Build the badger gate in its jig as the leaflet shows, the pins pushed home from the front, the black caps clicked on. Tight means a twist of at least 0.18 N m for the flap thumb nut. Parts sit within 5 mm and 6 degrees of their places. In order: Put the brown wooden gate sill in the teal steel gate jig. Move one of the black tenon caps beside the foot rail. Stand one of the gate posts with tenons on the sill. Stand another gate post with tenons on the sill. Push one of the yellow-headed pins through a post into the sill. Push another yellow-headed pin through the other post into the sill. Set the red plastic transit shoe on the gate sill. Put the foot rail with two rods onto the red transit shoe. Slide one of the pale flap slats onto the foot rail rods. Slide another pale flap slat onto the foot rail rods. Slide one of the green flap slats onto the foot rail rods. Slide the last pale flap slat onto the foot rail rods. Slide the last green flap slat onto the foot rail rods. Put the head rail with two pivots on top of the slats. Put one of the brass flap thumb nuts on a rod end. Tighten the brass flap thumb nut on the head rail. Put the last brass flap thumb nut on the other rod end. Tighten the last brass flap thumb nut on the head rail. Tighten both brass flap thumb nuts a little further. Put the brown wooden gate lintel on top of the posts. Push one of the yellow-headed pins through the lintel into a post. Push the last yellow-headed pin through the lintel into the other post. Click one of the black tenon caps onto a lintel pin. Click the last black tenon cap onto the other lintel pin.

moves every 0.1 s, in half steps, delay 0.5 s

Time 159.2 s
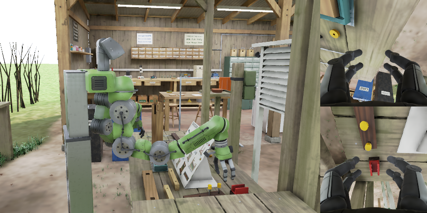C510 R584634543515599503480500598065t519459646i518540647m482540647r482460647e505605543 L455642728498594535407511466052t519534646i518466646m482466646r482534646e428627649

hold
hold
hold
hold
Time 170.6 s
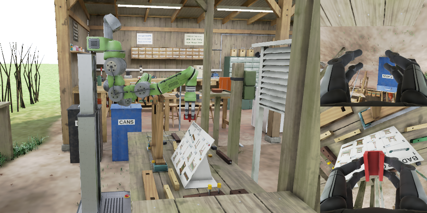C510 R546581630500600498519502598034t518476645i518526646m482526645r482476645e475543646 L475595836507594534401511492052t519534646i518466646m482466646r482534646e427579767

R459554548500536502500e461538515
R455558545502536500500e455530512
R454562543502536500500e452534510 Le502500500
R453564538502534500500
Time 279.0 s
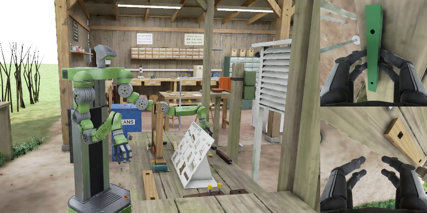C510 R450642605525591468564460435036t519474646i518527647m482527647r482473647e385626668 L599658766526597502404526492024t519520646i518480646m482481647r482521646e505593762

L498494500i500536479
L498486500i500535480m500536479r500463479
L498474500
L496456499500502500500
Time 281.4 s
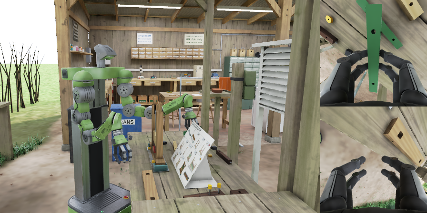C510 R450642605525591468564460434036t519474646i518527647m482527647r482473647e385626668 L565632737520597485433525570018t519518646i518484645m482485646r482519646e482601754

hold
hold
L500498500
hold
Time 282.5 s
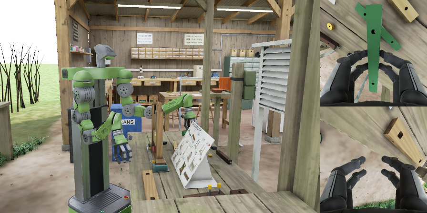C510 R450642605525591468564460434036t519474646i518527647m482527647r482473647e385626668 L563632736518597484436524573018t518518646i518484645m482485646r482519646e481600754

R498460500e500460500 L498460500e502462500
R498452500e502452500 L498450500e502454500
R498448500e502450498 L498444500e502448500
R498442500e506448497 L496438501e502446500
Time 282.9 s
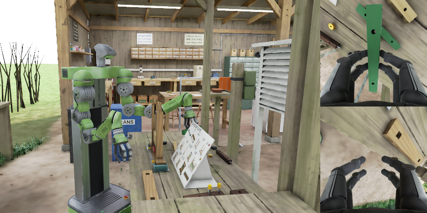C510 R450640605525591468564460434036t519474646i518527647m482527647r482473647e385625668 L564629736518597484436524573018t518518646i518484645m482485646r482519646e481599754

R498444498e504450497 L496442501e502448500
R498450500e502454498 L498450500e502452500
R498454500e502456500 L498454498e502456500
R498456500e502456500 L498454498e500456500
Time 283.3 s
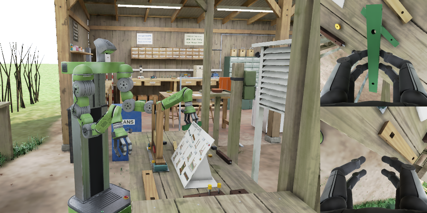C510 R450630605525591468564460434036t519474646i518527647m482527647r482473647e385615668 L563620736518597484436524573018t518518646i518484645m482485646r482519646e481590754

R498456500e500456500 L498454500e500456500
R498454500e502456500 L498454500e502456500
R496458501e500458500 L496456501e500458500
R496458499e500458500 L496456501t500473486i500533482e500458500
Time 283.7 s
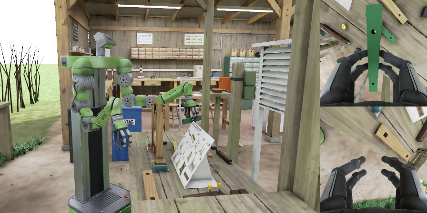C510 R450619605525591468564460435036t519474646i518527647m482527647r482473647e386604668 L564608736518597484436524573018t518518646i518484645m482485646r482519646e481578754

R498456498e502458498 L498454500e502456500
R498456500e502458498 L498454500e502456500
R498458500e502458500 L498456498e500458500
R498456500e502458500 L496454499e502458500
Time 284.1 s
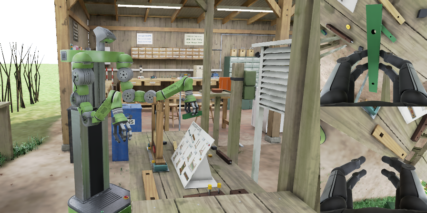C510 R450609605525591468564460435036t519474646i518527647m482527647r482473647e386595668 L564598736518597484436524573018t518518646i518484645m482485646r482519646e481569754

R498458500e502458500 L496456501e500460500
R498460500e500460500 L498458500e500460500
R496460501e502460500 L498458500e502458500
R498458500e502460500 L498458500e502460500
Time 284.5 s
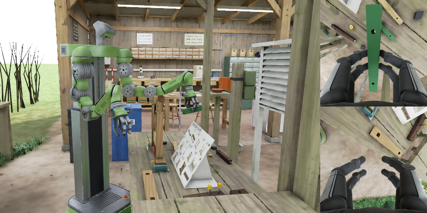C510 R450600605525591468564460434036t519474646i518527647m482527647r482473647e386585668 L564589736518597484436524573018t519518646i518484645m482485646r482519646e481559754

R498458498e502460498 L496456501e502460500
R498460500e502460500 L496458501e500460500
R496458501e502460500 L498458500e500458500
R496458501e502460500 L498456500e502458500
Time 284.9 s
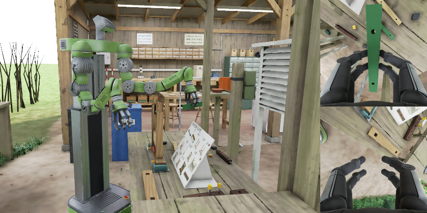C510 R450591605525591468564460435036t519474646i518527647m482527647r482473647e386576668 L564580736518597484436524573018t519518646i518484645m482485646r482519646e481550754

R498462498e502460500 L496458499e502462500
R498464500e500462500 L496460499e500462498
R498464500e500464500 L498464500e500462500
R496470501e498468502 L498470500e500468500
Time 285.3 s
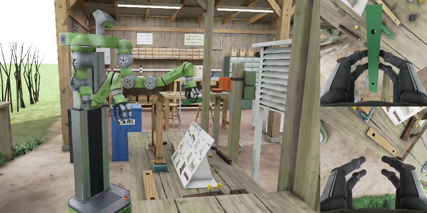C510 R450582605525591468564460434036t519474646i518527647m482527647r482473647e386567668 L563571736518597484436524573018t519518646i518484645m482485646r482519646e481541754

R496480501e498476500 L496480501e500478500
R498490498e498486500 L496488501
Re500496498
hold
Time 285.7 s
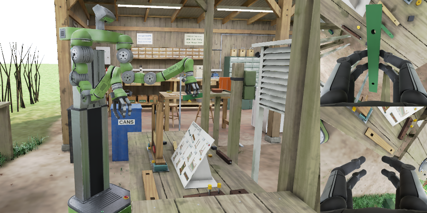C510 R450573605525591468564460434036t519474646i518527647m482527647r482473647e386559668 L564563736518597484436524573018t519518646i518484645m482485646r482519646e481533754

hold
hold
hold
L483492485500510498500i499533483r499463478
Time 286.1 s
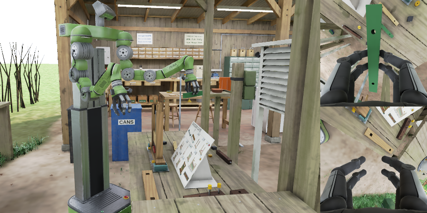C510 R450570605525591468564460434036t519474646i518527647m482527647r482473647e385553668 L563560736518597484436524573018t519518646i518484645m482485646r482519646e481528754

L467490466500520498500
R496498501 L454492450500528500500
L447494439500536500500
L446498433500538500500
L448500433500538500500
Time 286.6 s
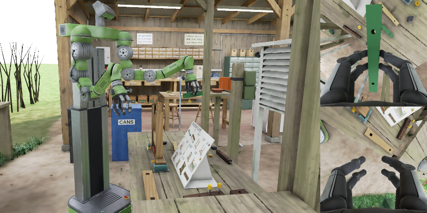C510 R450570604525591468564460435036t519474646i518527647m482527647r482473647e385553668 L563560736518597484436524573018t519518646i518484645m482485646r482519646e481528754

L448502433500538502500
L449502435500538502500
L449502435500536502500
L449500435500536500500
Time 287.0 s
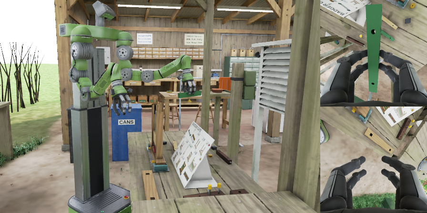C510 R450570605525591468564460435036t519474646i518527647m482527647r482473647e385553668 L555558726515597480452525584018t519518646i518484645m482485646r482519646e475528751

L449500437500538500500
L449500437500538500500
L449500439500538502500
L450500440500538502500e490488480
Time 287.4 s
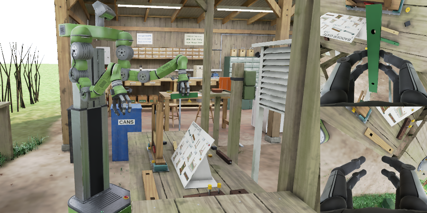C510 R450570605525591468564460434036t519474646i518527647m482527647r482473647e385553668 L543559711509597478478524595018t519518646i518484645m482485646r482519646e470529747

L450502442500536500500e490488480
Re504504497 L449502445500536500500e488490480
L448502451500538500500
L447500457500538500500
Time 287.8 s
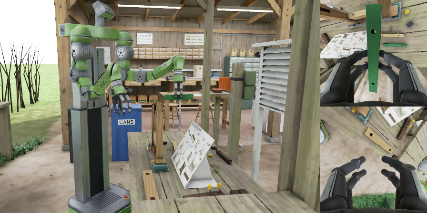C510 R450570605525591468564460434036t519474646i518527647m482527647r482473647e385553668 L532560697502597477506523597018t519518646i518484645m482485646r482519646e466528742

L448500463500538500500
L447500469500538500500
L448500473502536500500
L449500477502536500500
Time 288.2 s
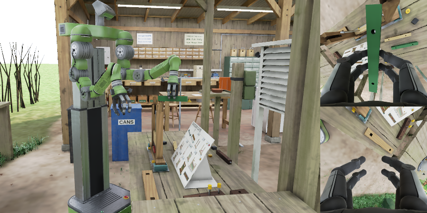C510 R450570605525591468564460434036t519474646i518527647m482527647r482473647e385553668 L521561684495597478533522592018t519518646i518484645m482485646r482519646e463526738

L450502481502538500500
L450502485500538500500e486500492
L451502489500536502500e488504492
L451504489502536502500e488502492
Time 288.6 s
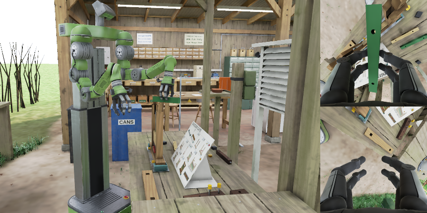C510 R450570604525591468564460434036t519474646i518527647m482527647r482473647e385554668 L510561676490598481558521579018t519518646i518484645m482485646r482519646e460525735

L453504489502538500500e486498491
L455504488502538500500e486500491
L455506488502536500500
L457508490504536497500
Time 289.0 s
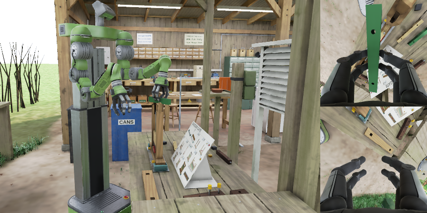C510 R450570604525591468564460434036t519474646i518527647m482527647r482473647e385554668 L498562671486598486578520559018t519518646i518484645m482485646r482519646e456523733

L464506491504532497500
L472504493502524498500e490502492
L484502499500512498500e495506495
Le500502498
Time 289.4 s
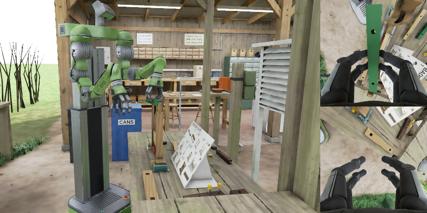C510 R450570604525591468564460434036t519474646i518527647m482527647r482473647e385554668 L488563669482598492592519535018t519518646i518484645m482485646r482519646e453524732

L500496502500500500500
hold
hold
hold
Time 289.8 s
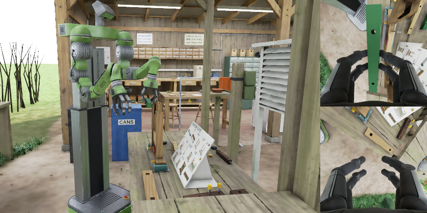C510 R450570604525591468564460434036t519474646i518527647m482527647r482473647e385554668 L480565666483599498598517513018t519518646i518484645m482485646r482519646e450523730

hold
L498500502
L499500504
hold
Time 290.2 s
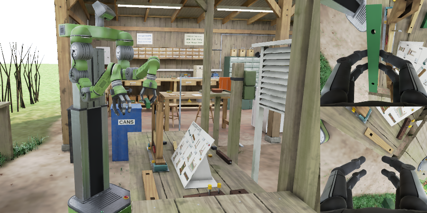C510 R450570604525591468564460434036t519474646i518527647m482527647r482473647e386554668 L480565666483599499598517512018t519518646i518484645m482485646r482519646e450523730

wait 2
L509498504
L522500506
L534502508500500498500
L544504508
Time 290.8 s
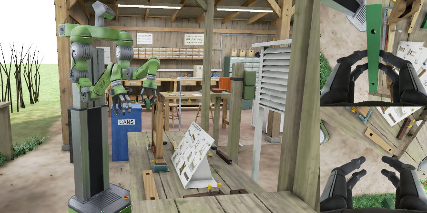C510 R450570604525591468564460434036t519474646i518527647m482527647r482473647e386554668 L480565667483599499598517512018t519518646i518484645m482485646r482519646e450523730

L549502509
L547502509
L536502509
L526500507
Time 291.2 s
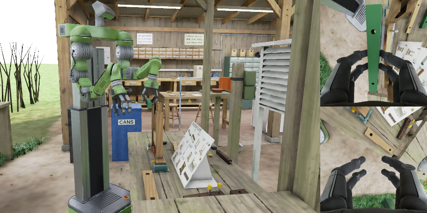C510 R450570604525591468564460434036t519474646i518527647m482527647r482473647e386554668 L483566667484599499598517512018t519518646i518484645m482485646r482519646e451523730

Lt500473486i499533483m499536479r499463478
L502498502
L498498502
hold
